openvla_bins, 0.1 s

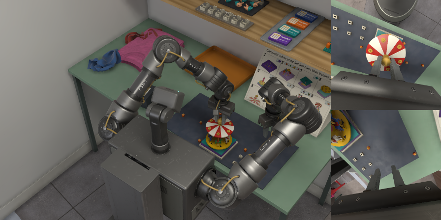R 460 101 1847, 4 70 71, 89 -35 29, 31. L 249 48 1887, 5 70 71, -82 -38 43, 24. Base. Camera 1566, -5 -70 -71

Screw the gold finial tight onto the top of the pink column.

128 128 128 128 128 128 73 128 128 128 128 128 129 90 128 128 128
